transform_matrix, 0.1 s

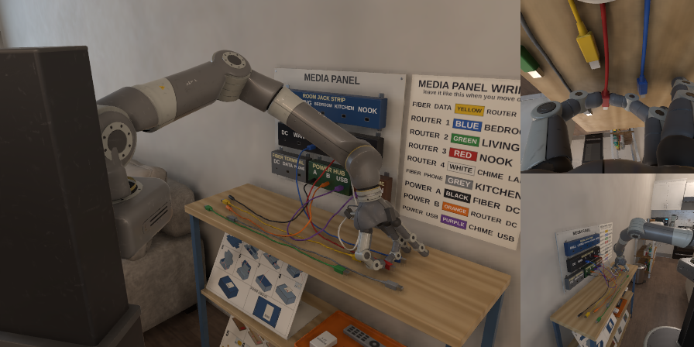R 383 -554 16, -21 -28 -94, 70 -71 5, 7, tips 0 -19 157, 30 112 167, 0 11 159, -30 109 170. Base. Camera -561 -465 582, 92 23 -33, 23 -97 -3
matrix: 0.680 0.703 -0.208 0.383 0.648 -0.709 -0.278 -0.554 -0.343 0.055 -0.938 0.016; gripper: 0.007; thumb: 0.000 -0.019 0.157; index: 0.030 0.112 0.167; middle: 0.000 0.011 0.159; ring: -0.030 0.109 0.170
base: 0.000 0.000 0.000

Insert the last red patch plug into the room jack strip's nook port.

matrix: 0.680 0.703 -0.211 0.384 0.648 -0.710 -0.277 -0.554 -0.344 0.052 -0.938 0.029; gripper: 0.000; thumb: 0.000 -0.009 0.152; index: 0.030 0.104 0.172; middle: 0.000 -0.005 0.150; ring: -0.030 0.107 0.170
